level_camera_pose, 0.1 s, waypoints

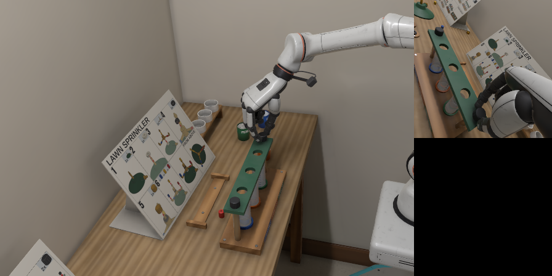R 94 865 1251, 0 100 0, -96 0 -28, 5, tips 9 48 177, 33 84 178, 10 64 99, -14 59 89, -31 58 80. Base. Camera 1046, -5 57 82, 100 9 0
R524716563500600500404500472005t500500500i500500500m500500500r500500500l500500500 B500500500

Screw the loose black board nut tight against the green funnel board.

R524716563500600501404500472001t517511496i491490496m500500499l501500499
